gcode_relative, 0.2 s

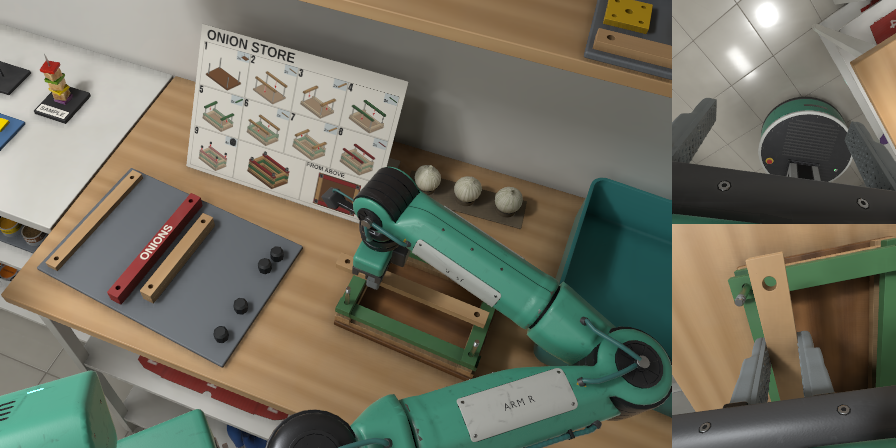R 354 -483 150, 2 -3 -100, 66 -75 4, 23. L 646 251 211, 0 0 -100, 0 -100 0, 110. Base. Camera -114 -180 1060, 52 -25 -81, -40 -91 2

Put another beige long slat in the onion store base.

T1 G91 G1 X-9.3 Y4.2 Z-1.3 A0.0 B0.0 C0.0 S0.0
